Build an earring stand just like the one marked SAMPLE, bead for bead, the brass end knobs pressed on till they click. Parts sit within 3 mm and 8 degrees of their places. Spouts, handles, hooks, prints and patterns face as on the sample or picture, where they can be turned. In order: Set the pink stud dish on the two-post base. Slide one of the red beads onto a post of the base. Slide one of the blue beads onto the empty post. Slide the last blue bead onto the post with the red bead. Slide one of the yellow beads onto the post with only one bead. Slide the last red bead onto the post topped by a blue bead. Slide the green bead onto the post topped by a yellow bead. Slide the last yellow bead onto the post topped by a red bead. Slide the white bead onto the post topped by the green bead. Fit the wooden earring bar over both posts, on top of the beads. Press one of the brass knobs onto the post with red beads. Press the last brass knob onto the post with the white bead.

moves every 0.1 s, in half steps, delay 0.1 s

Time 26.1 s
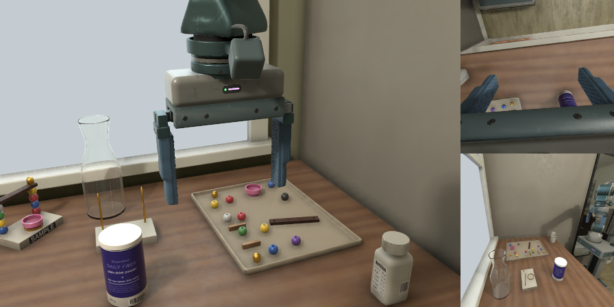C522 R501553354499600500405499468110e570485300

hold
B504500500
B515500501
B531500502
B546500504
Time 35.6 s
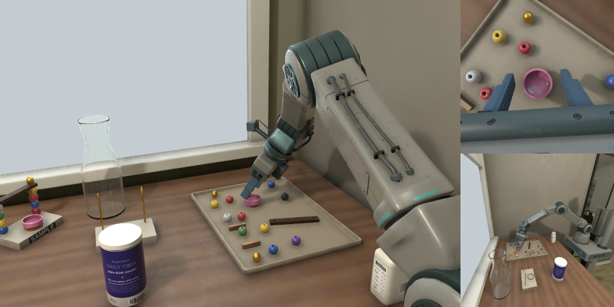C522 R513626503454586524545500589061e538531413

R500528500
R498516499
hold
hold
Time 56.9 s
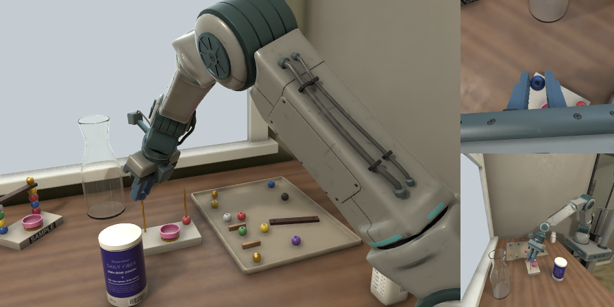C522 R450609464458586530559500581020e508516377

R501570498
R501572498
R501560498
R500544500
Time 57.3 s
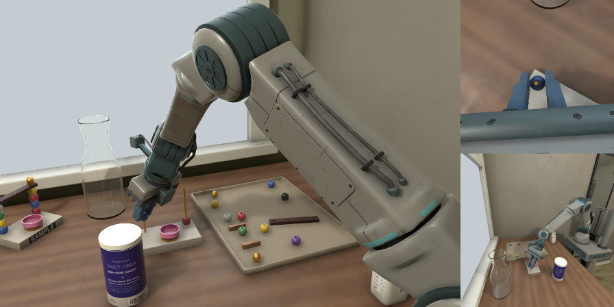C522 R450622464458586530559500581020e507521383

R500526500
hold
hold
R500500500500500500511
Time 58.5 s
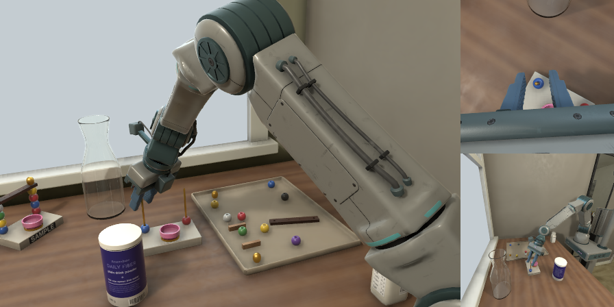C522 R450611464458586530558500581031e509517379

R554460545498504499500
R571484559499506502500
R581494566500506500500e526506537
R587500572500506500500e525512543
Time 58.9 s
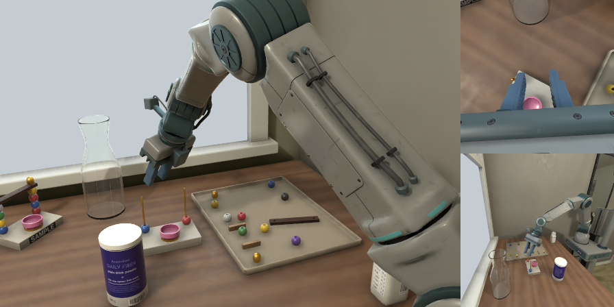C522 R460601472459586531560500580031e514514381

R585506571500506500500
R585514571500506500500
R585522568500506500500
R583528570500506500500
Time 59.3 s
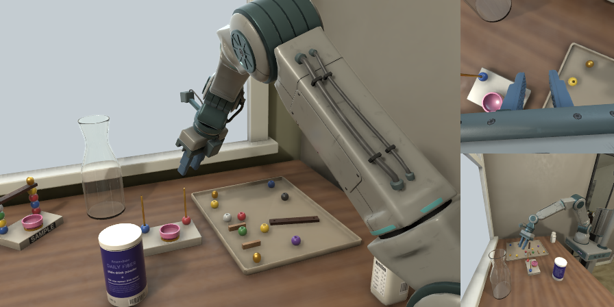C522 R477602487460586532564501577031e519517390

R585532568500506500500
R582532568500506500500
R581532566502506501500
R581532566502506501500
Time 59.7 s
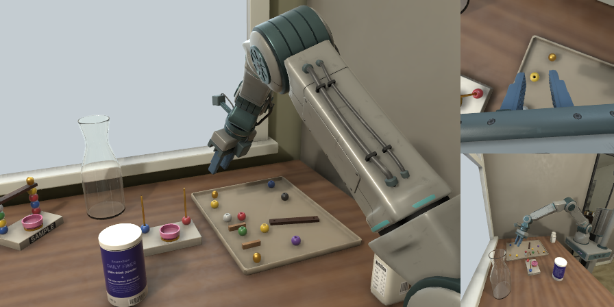C522 R494608501462586534567501574031e526523401

R585532568500506500500
R583532570500506500500
R580534567500506500500
R576530562500506500500
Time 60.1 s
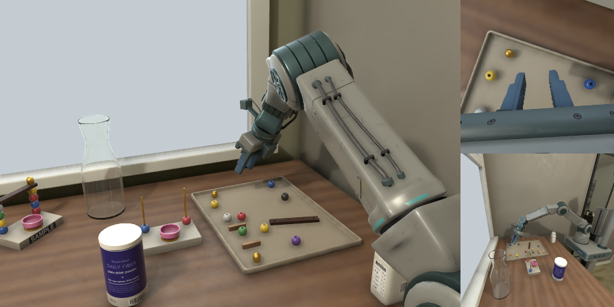C522 R511615515463586535570501572031e534533412

R568528557500506500500
R553520543
R538514530502504501500
R519506515
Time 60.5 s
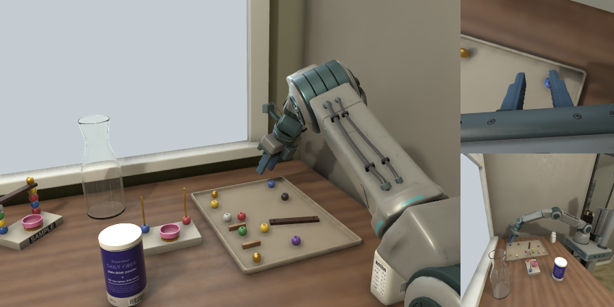C522 R525621527464586536572501569031e542545421

R506502506
hold
hold
R500514500501500498500
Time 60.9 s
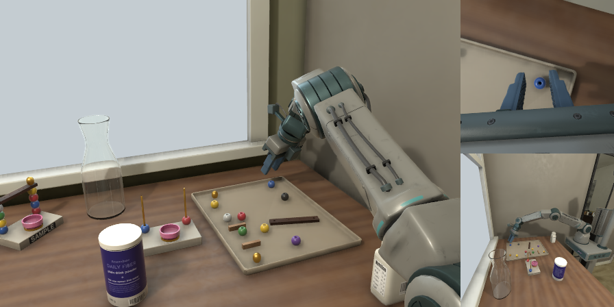C522 R527622529464586537573501568031e544547423

R500528500
R500540500
R502540501
R502538501
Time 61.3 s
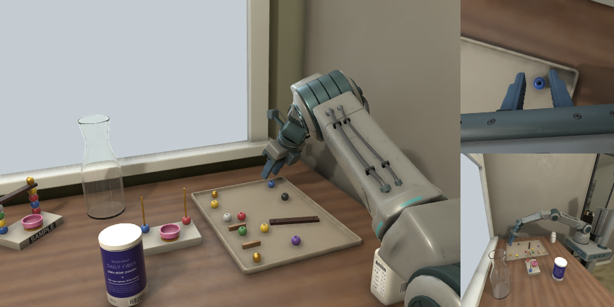C522 R527626529465586537573500568031e544549423

R502530501
R502516501
hold
hold
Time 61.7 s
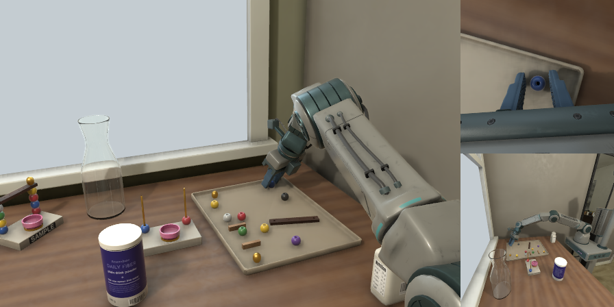C522 R528632529465586537573500568031e544552424

hold
R501500498501500498486
hold
R498500499
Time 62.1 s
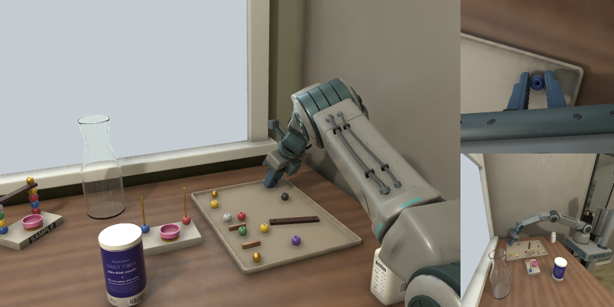C522 R528632529466586538573499568020e544552424

hold
R500500500500500500496
hold
R500490500
R500472500e493490496
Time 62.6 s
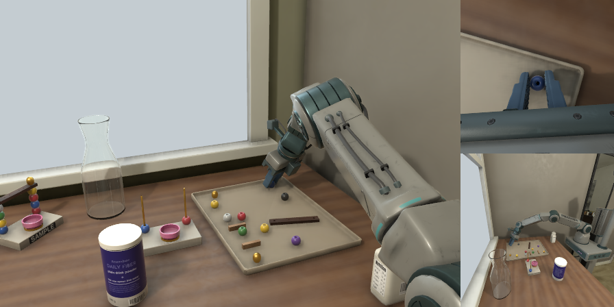C522 R527632529466586538573499568020e544552424

R496450495
R489432488500498500500
R474426471
R458438451500496500500
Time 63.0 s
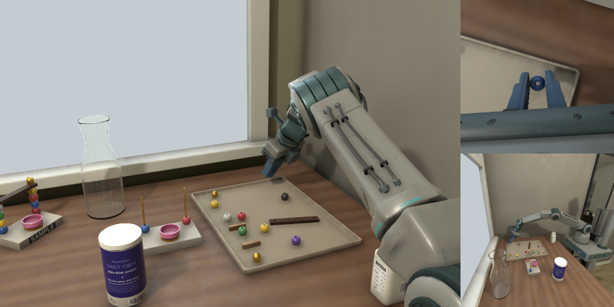C522 R526622527465586538573499569020e542547422

R443454434500494500500
R434466425500492500500
R432474421499492502500
R430476420497492501500
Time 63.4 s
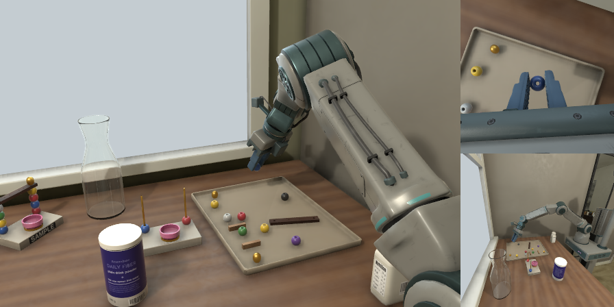C522 R514613514463585537570499572020e536532412

R433476420498492499500
R430474420500492500500
R430474420500492500500
R432476421498492499500
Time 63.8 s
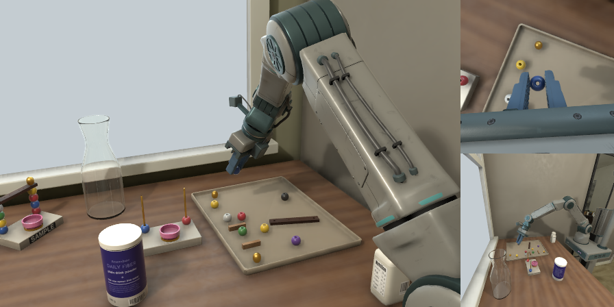C522 R500608497461585535566499575020e530520400

R432476421498492499500e472462441
R430478420500492500500
R434482423500494500500
R439490429500494500500
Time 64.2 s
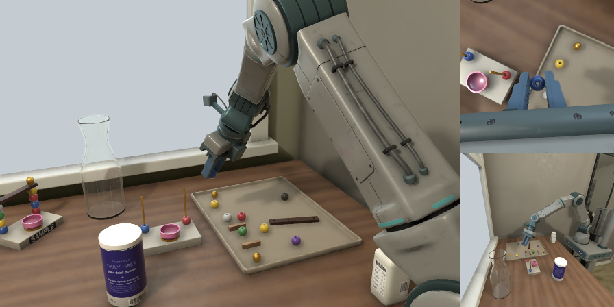C522 R486603481460586532562499579020e525511388

R450496441500494500500
R462500456
R477502473497498501500
hold
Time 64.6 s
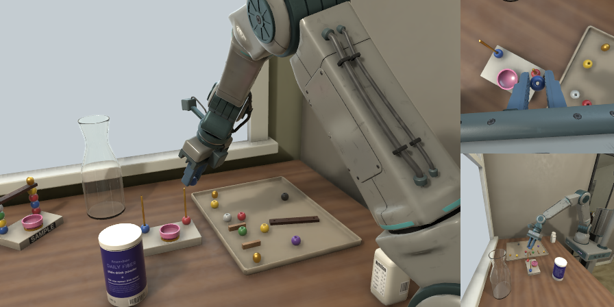C522 R477602470459586531559499581020e523507380

R498500499500498500500
hold
hold
R493504507
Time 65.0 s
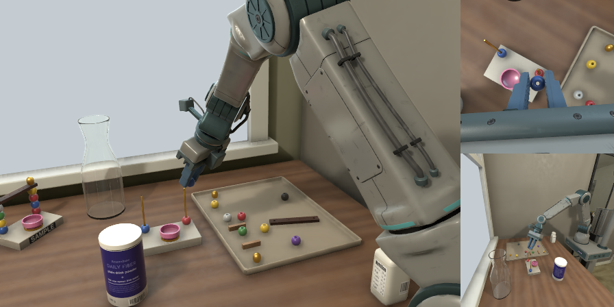C522 R476602469459586530558499581020e523507379

R483506515
R479508517499500502500
R480508516
R491514511
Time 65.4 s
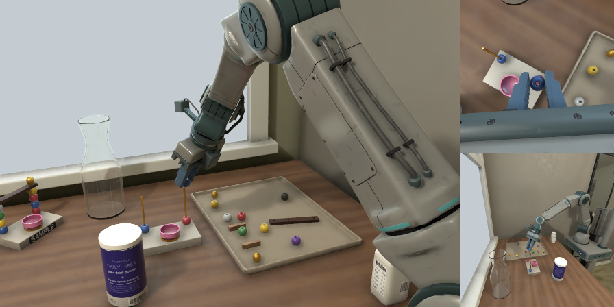C522 R473604472458586530558500581020e521509381

R497524505
R500536500
R501548498
R500564500
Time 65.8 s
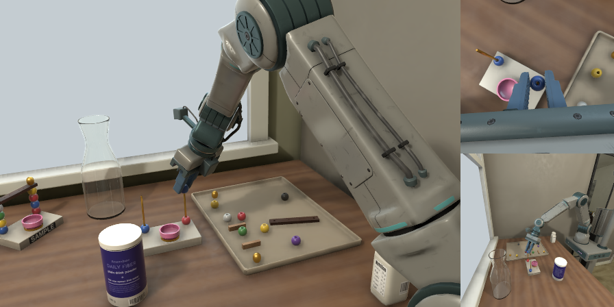C522 R472608473458586530558500581020e520512384

R500570500
R503560499
R500542500
R502522501
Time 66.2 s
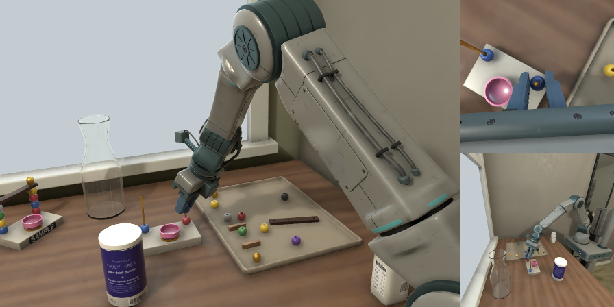C522 R472622473458586530559500581020e519516390

R500508500
hold
hold
R500498500500500500511
R500494500
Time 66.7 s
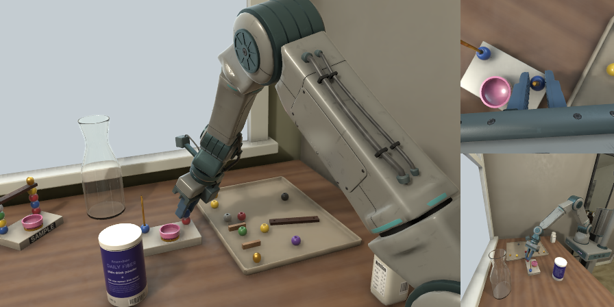C522 R472624473458586530559500581020e519518391

R500476500
R500454500
R500426500
R503410499
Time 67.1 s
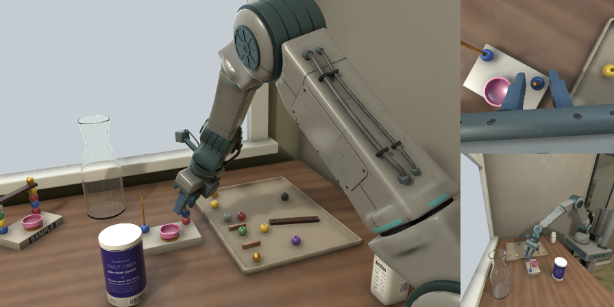C522 R472619473458586530559500581031e519516389

R516412498500494500500
R534434496500490500500
R558468495500482500500
R577498493500476500500
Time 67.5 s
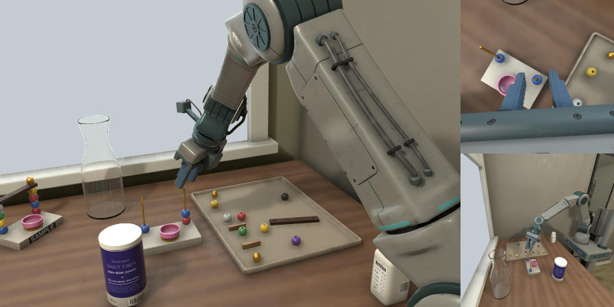C522 R475603472457586529556500583031e523509383

R589526492500472500500
R598544490498470499500e548504536
R600554490498468499500e545512541
R600556490499468502500e544518546
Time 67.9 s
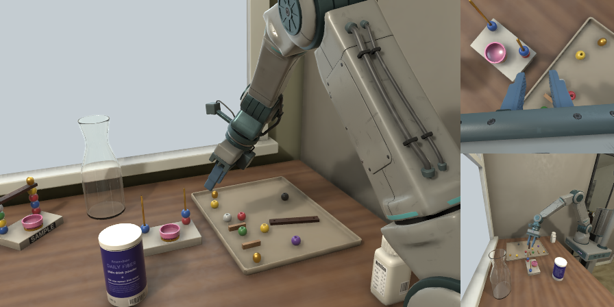C522 R493606471453586521539499592031e534506387

R595556491499470502500e544520546
R586552490500472500500
R565538493500478500500
R547526495498484499500
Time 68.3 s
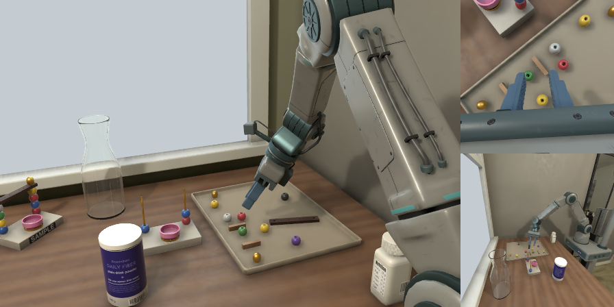C522 R512617469449585510519500598031e543510396

R523512498
R508506498
hold
hold
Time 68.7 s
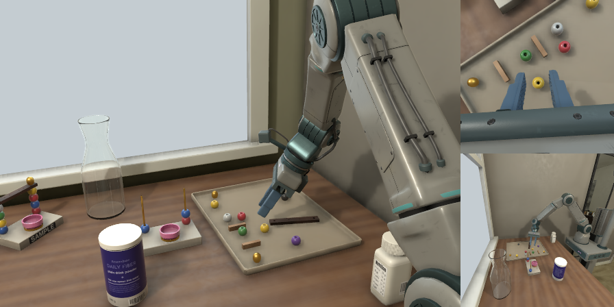C522 R518621469449586506512500599031e545512400

R500514500
R500528500
R500542500
R500544500
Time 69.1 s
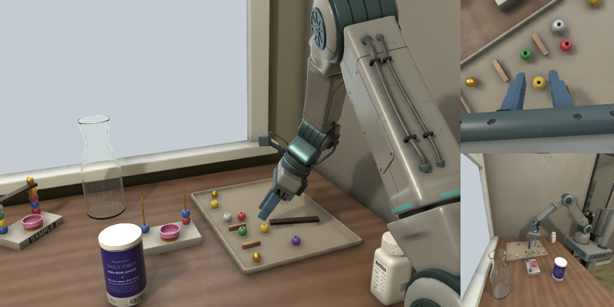C522 R518623468449586506512500599031e545513401

R499540497502500501500
R500530500
R500516500
R502506501
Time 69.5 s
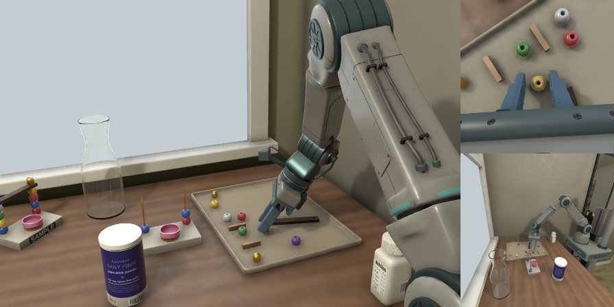C522 R518631468449586507512500599031e546517405

hold
hold
R500500500500500500486
hold
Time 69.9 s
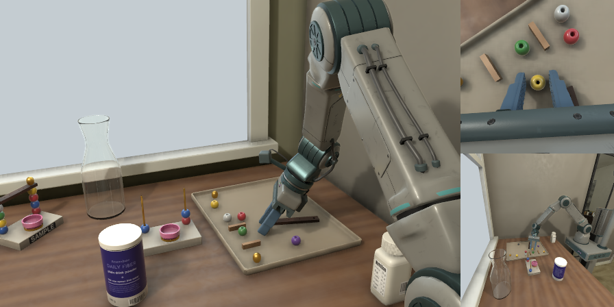C522 R518632469449585507512499599031e546518405

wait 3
R500500500500500500497
R500496500
R500480500
R497460501
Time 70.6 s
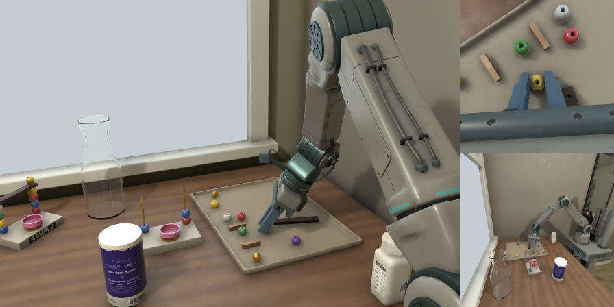C522 R518632469449585507512500599020e546518405

R488436499500502500500
R475422498500506500500
R450422496500510500500
R429432491500516500500
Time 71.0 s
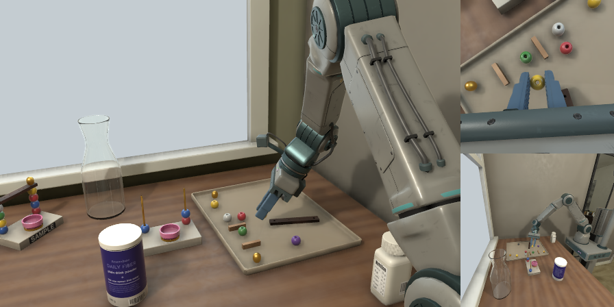C522 R516621468449586508514499599020e545512399

R412444492500520500500
R406452490500522500500
R403456491500522500500
R403460491500522500500
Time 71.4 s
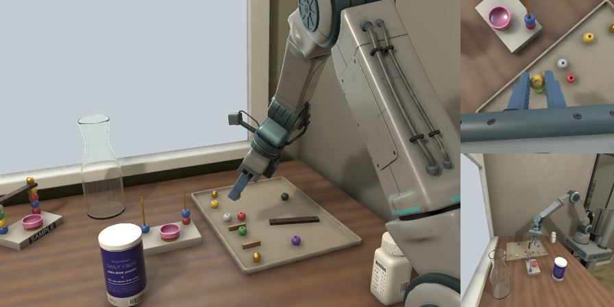C522 R502610467450586513525500597020e538506389

R401466490500522500500
R398478490500522500500
R397490489501522498500
R397498489500524500500
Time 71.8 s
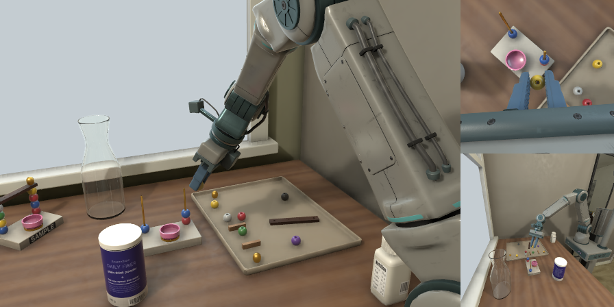C522 R479602464453586521541500591020e529504381

R401502490500522500500
R413504490502520501500
R435502493502516501500
R456500495500512500500
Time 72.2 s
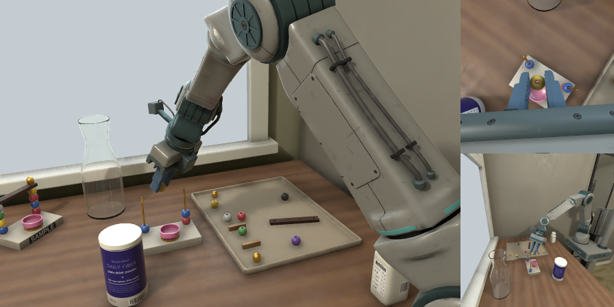C522 R459602462457586528554500584020e517509376

R477500499
hold
hold
hold
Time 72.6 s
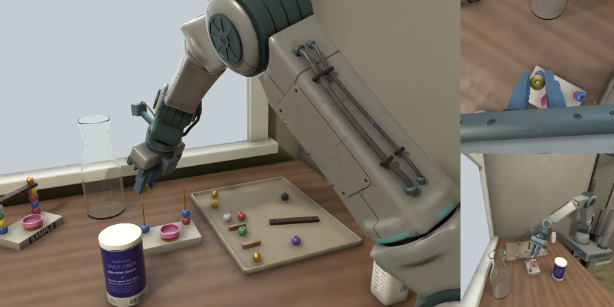C522 R453602461459586530559500581020e512511374

hold
R494502506
R488506511502500501500
R484510513
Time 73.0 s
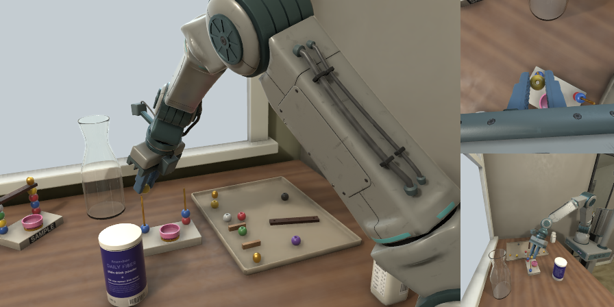C522 R453602461458586530559500581020e512511374

R486510510
R491514506
R498524503
R502538501
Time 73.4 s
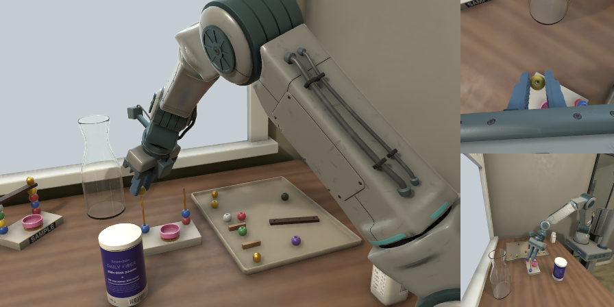C522 R450605464458586530559500581020e510514376

R503548499
R501562498
R500570500
R500560500
